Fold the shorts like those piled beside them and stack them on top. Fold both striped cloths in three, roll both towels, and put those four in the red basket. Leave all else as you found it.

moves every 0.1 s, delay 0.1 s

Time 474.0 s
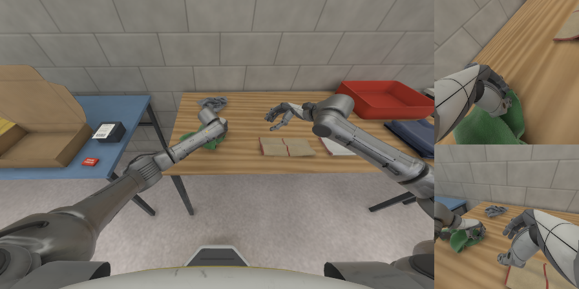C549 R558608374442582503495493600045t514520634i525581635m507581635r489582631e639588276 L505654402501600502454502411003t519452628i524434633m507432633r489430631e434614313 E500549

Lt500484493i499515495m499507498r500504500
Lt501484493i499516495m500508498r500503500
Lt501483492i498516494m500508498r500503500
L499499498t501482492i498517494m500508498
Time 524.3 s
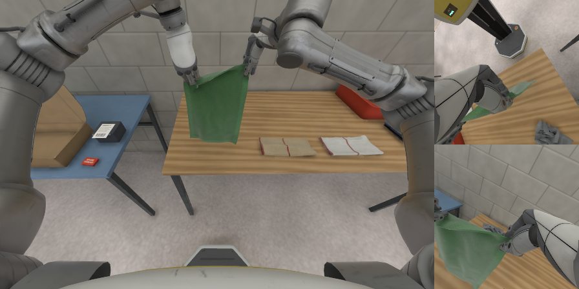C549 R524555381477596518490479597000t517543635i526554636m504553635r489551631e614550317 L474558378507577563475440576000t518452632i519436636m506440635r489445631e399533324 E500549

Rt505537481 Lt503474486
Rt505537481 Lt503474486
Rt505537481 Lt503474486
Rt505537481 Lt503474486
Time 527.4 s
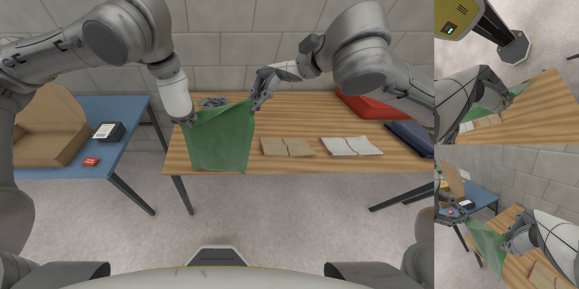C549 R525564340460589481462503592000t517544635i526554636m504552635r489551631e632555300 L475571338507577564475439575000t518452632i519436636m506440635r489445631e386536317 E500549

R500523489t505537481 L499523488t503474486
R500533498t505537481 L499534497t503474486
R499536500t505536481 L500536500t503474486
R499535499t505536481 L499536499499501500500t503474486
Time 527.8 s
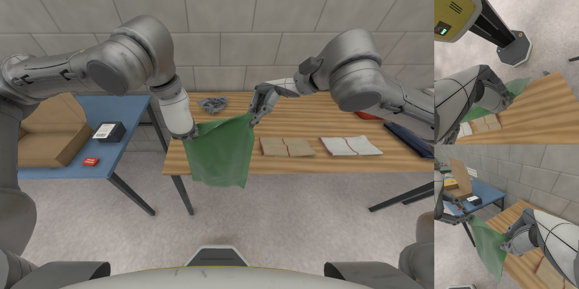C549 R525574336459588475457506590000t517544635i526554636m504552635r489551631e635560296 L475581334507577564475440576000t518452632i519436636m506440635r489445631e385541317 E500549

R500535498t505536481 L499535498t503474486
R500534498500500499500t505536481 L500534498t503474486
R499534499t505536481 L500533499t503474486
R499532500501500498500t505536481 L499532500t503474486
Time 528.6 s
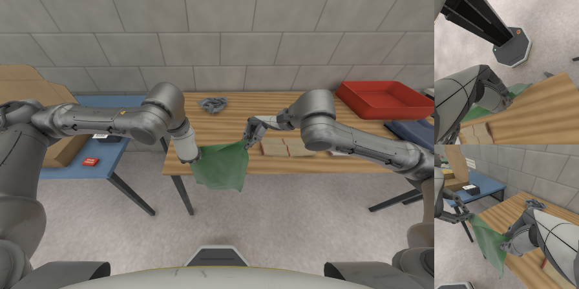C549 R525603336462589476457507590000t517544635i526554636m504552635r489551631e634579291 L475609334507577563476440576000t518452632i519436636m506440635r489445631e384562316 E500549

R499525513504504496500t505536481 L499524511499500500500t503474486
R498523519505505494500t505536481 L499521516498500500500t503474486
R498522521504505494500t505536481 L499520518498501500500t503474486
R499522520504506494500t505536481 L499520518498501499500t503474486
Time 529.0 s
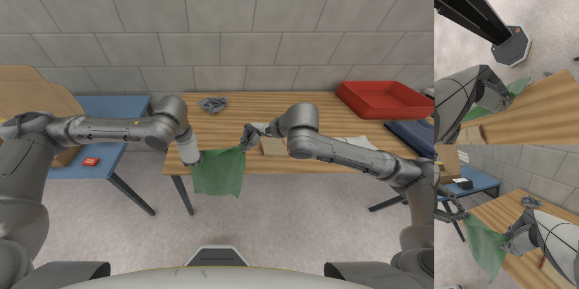C549 R524614342466592482462505592000t517544635i526554636m504552635r489551631e631587291 L475619339507579561476442578000t518452632i519436636m506440635r489445631e384569315 E500549

R499522520505506494500t505536481 L499519517498501499500t503474486
R499522520506506494500t505536481 L499519516t503474486
R498522520505506495500t505536481 L500519517498500500500t503474486
R498521522504506495500t505536481 L500518520498500500500t503474486
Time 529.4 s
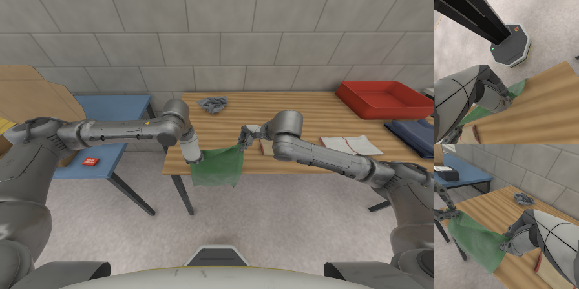C549 R525623351473596490470501595000t517544635i526554636m504552635r489551631e625594294 L475628347509580559476444580000t518452632i519436636m506440635r489445631e385573315 E500549

R499519527503505495500t505536481 L500516526498501501500t503474486
R499517531502504495500t505536481 L499514530498501502500t503474486
R499516532501504496500t505536481 L500513531497500502500t503474486
R499516532501504496500t505536481 L500512531498500502500t503474486
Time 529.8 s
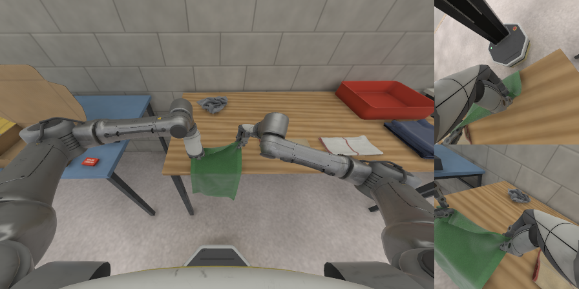C549 R524632364479598494477500597000t517544635i526554636m504552635r489551631e619599297 L475635358507583555478447582000t518452632i519436636m506440635r489445631e389576317 E500549

R499516531502505496500t505536481e482502515 L500512530498501502500t503474486
R499516532502505496500t505536481e481502515 L500512530498501502500t503474486
R499516532502505496500t505536481 L499513531498500502500t503474486
R499514532501504496500t505536481 L500511532499501502500t503474486
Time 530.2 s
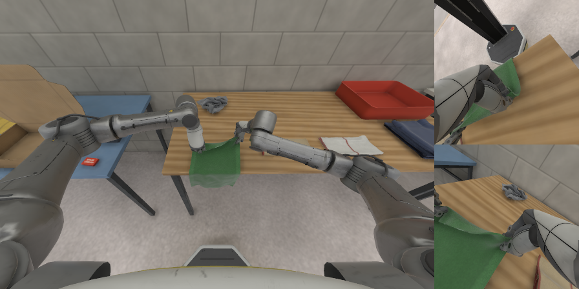C549 R524639377484599497483501599000t517544635i526554636m504552635r489551631e611600303 L475641371506586552480450584000t518452632i519436636m506440635r489445631e396577321 E500549

R499510533501503497500t505536481 L500508533499502502500t503474486
R499507534501502497500t505536481 L500505533499502502500t503474486
R499506534502503497500t505536481 L499505533499502502500t503474486
R499506534t505536481 L500505533500503502500t503474486
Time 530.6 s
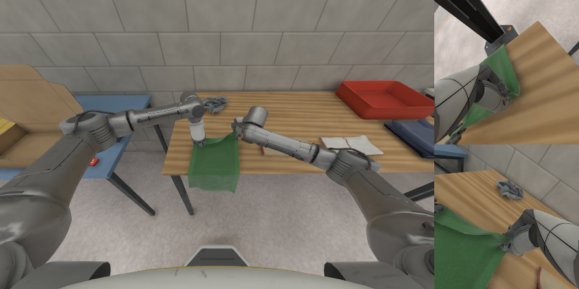C549 R524644391489599498487501599000t517544635i526554636m504552635r489551631e603600309 L474644385504587549483452586000t518452632i519436636m506440635r489445631e406577325 E500549

R499507533501503498500t505536481 L499505533500503502500t503474486
R499506534501503498500t505536481 L500504533500502502500t503474486
R499507533501503497500t505536481e473492517 L500505534499502502500t503474486
R499504525t505536481 L500503525t503474486
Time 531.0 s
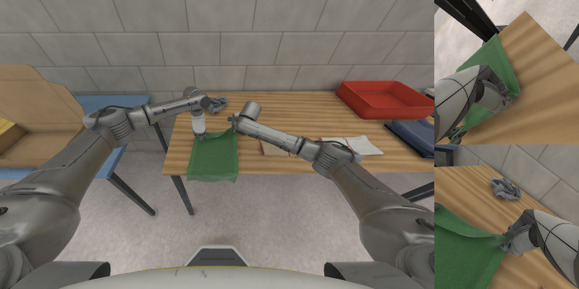C549 R524648406492600499491501600000t517544635i526554636m504552635r489551631e593599315 L474647399504588547487454588000t518452632i519436636m506440635r489445631e419576329 E500549

R500501512t505536481 Lt503474486
Rt505536481 L499498500t503474486
Rt505536481 Lt503474486
Rt505536481 Lt503474486
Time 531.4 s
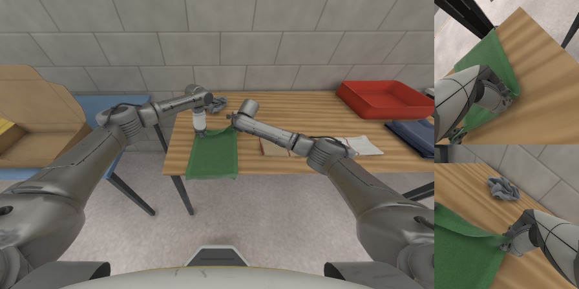C549 R524649410493600499492500600000t517544635i526554636m504552635r489551631e589597318 L474648404504588547489454588000t518452632i519436636m506440635r489445631e427575331 E500549

Rt505536481 L500500499t503474486
Rt505536481 Lt503474486
R500499500t505536481 Lt503474486
Rt505536481 Lt503474486
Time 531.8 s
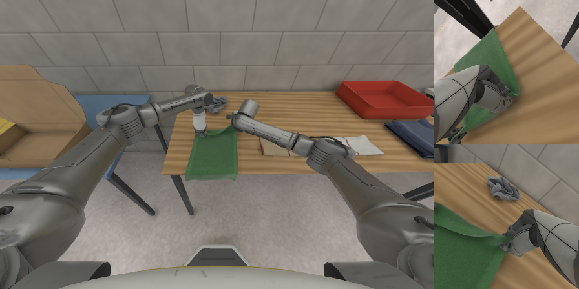C549 R524649410493600499492500600000t517544635i526554636m504552635r489551631e589597318 L474648404504588547488454588000t518452632i519436636m506440635r489445631e428575331 E500549

Rt505536481 Lt503474486
Rt505536481 Lt503474486
Rt505536481 Lt503474486
Rt505536481 Lt503474486
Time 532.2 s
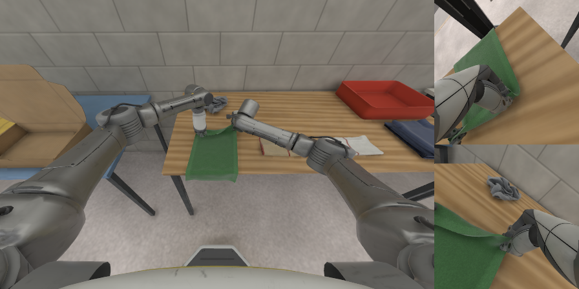C549 R524649411493600499492500600000t517544635i526554636m504552635r489551631e589597318 L474648404504588547488453588000t518452632i519436636m506440635r489445631e427575331 E500549

Rt505536481 Lt503474486
Rt505536481 Lt503474486
Rt505536481 Lt503474486
Rt505536481 Lt503474486
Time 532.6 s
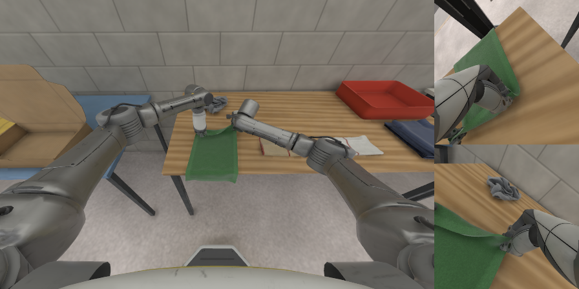C549 R524649411493600499492500600000t517544635i526554636m504552635r489551631e589597318 L474648404504588547488453588000t518452632i519436636m506440635r489445631e428575331 E500549

Rt505536481 Lt503474486
Rt505536481 Lt503474486
Rt505536481 Lt503474486
Rt505536481 Lt503474486
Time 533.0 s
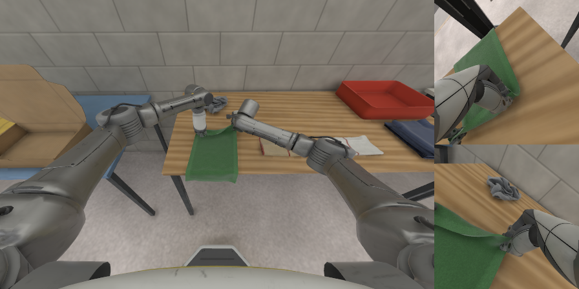C549 R524649411493600499492500600000t517544635i526554636m504552635r489551631e589597318 L474648404504588547488453588000t518452632i519436636m506440635r489445631e428575331 E500549

Rt505536481 Lt503474486
Rt505536481 Lt503474486
Rt505536481 Lt503474486
Rt505536481 Lt503474486
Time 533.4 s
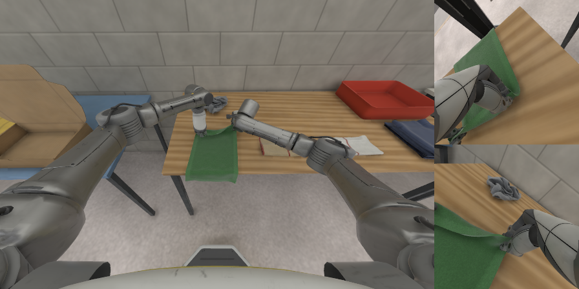C549 R524649411493600499492500600000t517544635i526554636m504552635r489551631e589597318 L474648404504588547488453588000t518452632i519436636m506440635r489445631e428575331 E500549

Rt505536481 Lt503474486
Rt505536481 Lt503474486
Rt505536481 Lt503474486
Rt505536481 Lt503474486
Rt505536481 Lt503474486
Rt505536481 Lt503474486
Rt505536481 Lt503474486
Rt505536481 Lt503474486
Rt505536481 Lt503474486
Rt505536481 Lt503474486
Rt505536481 Lt503474486
Rt505536481 Lt503474486
Rt505536481 Lt503474486
R500499505t505536481 L500499502502501500500t503474486
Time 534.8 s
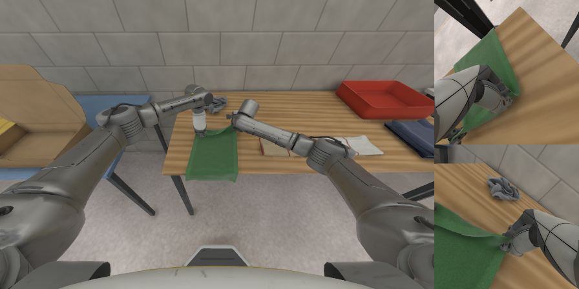C549 R524649411493600499492500600000t517544635i526554636m504552635r489551631e589597318 L474648404504588547488453588000t518452632i519436636m506440635r489445631e428575331 E500549

R499499514t505536481 L500500507504500500500t503474486
R499499521t505536481 L499500511504500501500t503474486
R499499522t505536481 L499500512505500501500t503474486
R500498513505501500500t505536481 L500500508t503474486
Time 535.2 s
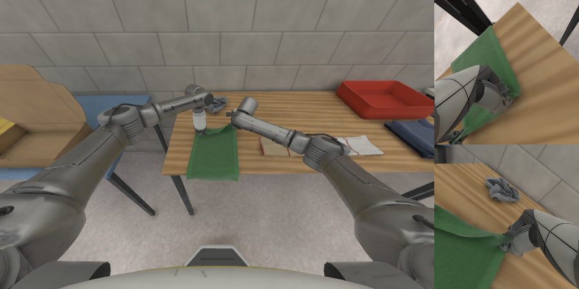C549 R524649416493600499492500600000t517544635i526554636m504552635r489551631e585595320 L474648407504586550489450586000t518452632i519436636m506440635r489445631e429575331 E500549

R501498500512502500500t505536481 Lt503474486
R502498492517502500500t505536481 L499498498500501501500t503474486
R501498490518501501500t505536481 Lt503474486
R500499490518501501500t505536481 L499499498500502501500t503474486
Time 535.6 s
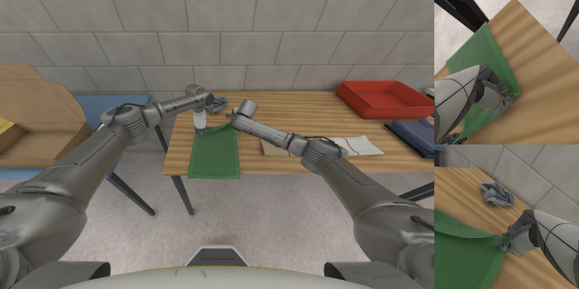C549 R524648419493599513494487599000t517544635i526554636m504552635r489551631e586599318 L474649409503585553490448585000t518452632i519436636m506440635r489445631e431575331 E500549

R500500491517502501500t505536481e506525480 Lt503474486
R500500491518502501500t505536481e503525480 L499500498499501500500t503474486
R500500491518502501500t505536481 L499499498499501500500t503474486
R500501489517501501500t505536481 L499499498499502501500t503474486
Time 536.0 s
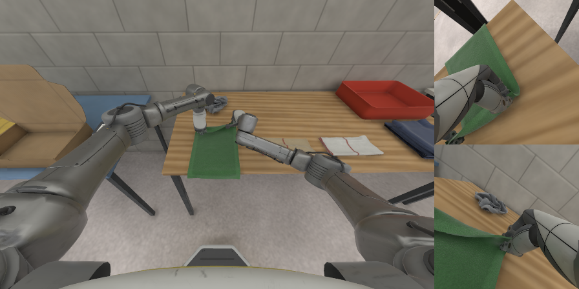C549 R524648417493593536496463593000t517544635i526554636m504552635r489551631e589609309 L474649409504585552492448585000t518452632i519436636m506440635r489445631e431575331 E500549

R499502488516501500500t505536481 Lt503474486
R500503487515501500500t505536481 Lt503474486
R500504486515501501500t505536481 L499499498500501501500t503474486
R500504487516501501500t505536481 L499500497499502501500t503474486
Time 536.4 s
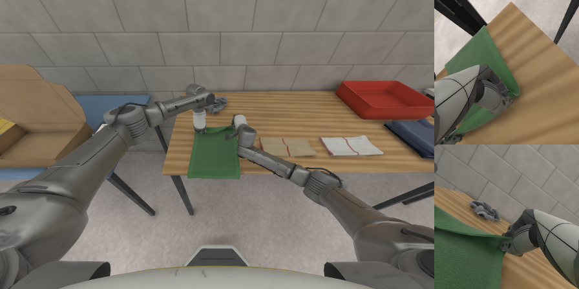C549 R524648414493583556498444583000t517544635i526554636m504552635r489551631e589620300 L474649409504586551493449586000t518452632i519436636m506440635r489445631e432575331 E500549

R500505487516501500500t505536481e494518481 Lt503474486
R499504487515501500500t505536481e495513485 Lt503474486
R499504487515501500500t505536481e496510488 L499499498500501501500t503474486
R500499499500500500500t505536481 L499499498500500500500t503474486
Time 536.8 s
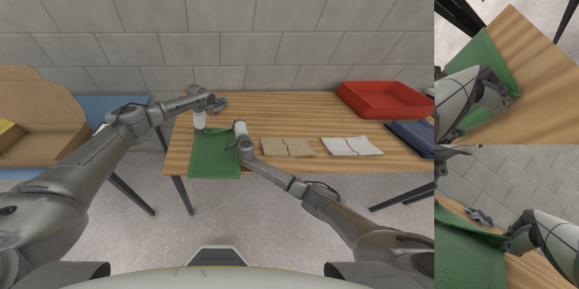C549 R524649410494569572499428569000t517544635i526554636m504552635r489551631e587627292 L473649409504586550495450586000t518452632i519436636m506440635r489445631e433575332 E500549

Rt505536481 Lt503474486
R500499500t505536481 Lt503474486
Rt505536481 L500499499t503474486
Rt505536481 Lt503474486
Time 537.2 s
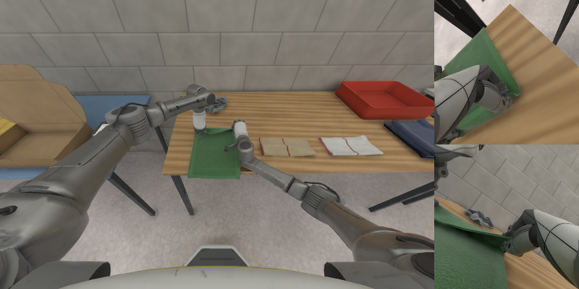C549 R524649410494569572499428569000t517544635i526554636m504552635r489551631e587627292 L473649409504586550495450586000t518452632i519436636m506440635r489445631e433575332 E500549

Rt505536481 Lt503474486
Rt505536481 Lt502478489i503521491m500508496r500498500
Rt505536481 L499497499t499494497i505509496m500500499r500492500
Rt505536481 L499496499t497512502i504498499m500492500r500486500
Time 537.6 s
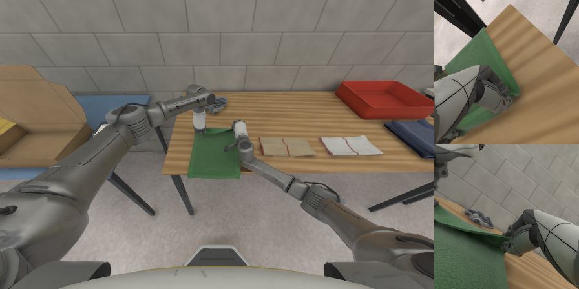C549 R524649410494569572499428569000t517544635i526554636m504552635r489551631e587627292 L474649409504586550495450586000t518452632i521436636m506440635r489444631e434575332 E500549

Rt505536481 Lt497517502i502494499m500490500r500489500
Rt505536481 Lt497519503i501493500m500490501r500491500
Rt505536481 L500499498t498510501m500496500r500496500
Rt505536481 Lt500503500i500499500m500499500
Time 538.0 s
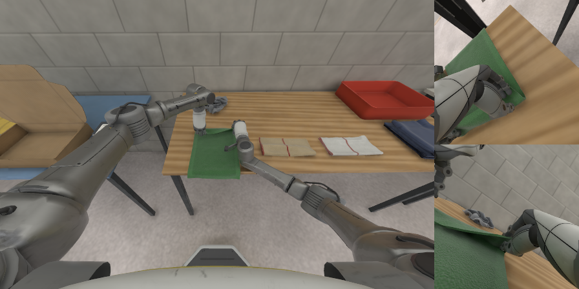C549 R524649410494569572499428569000t517544635i526554636m504552635r489551631e587627292 L473649409504586550495450586024t515469634i525430635m506429635r489430631e433575332 E500549

Rt505536481 Lt500499500
Rt505536481
Rt505536481
Rt505536481
Rt505536481 L500494497501500500500
Rt505536481 L500485494502499500500
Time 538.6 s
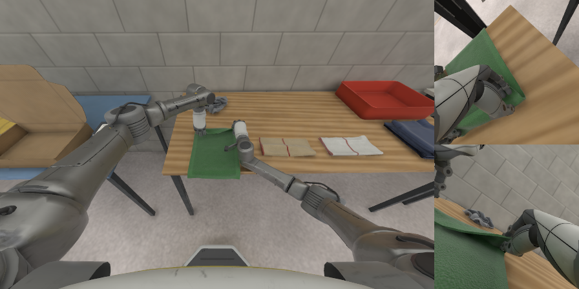C549 R524649410494569572499428569000t517544635i526554636m504552635r489551631e587627292 L473648409504586550495450586025t515470634i525430635m506429635r489429631e433575332 E500549

Rt505536481 L499478492502498500500
Rt505536481 L499476492502498500500
Rt505536481 L500481493501494500500
Rt505536481 L501488495500488498500
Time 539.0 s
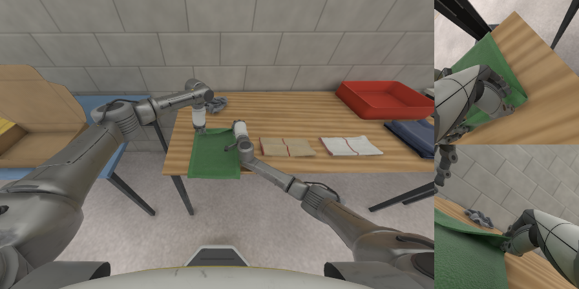C549 R525649410494569572499428569000t517544635i526554636m504552635r489551631e587627292 L474640407502585553493447585025t515470634i525430635m506429635r489429631e426572332 E500549

Rt505536481 L500494496498484497500
Rt505536481 L500496496498483497500
Rt505536481 L501495496498483497500
Rt505536481 L500495496498483497500
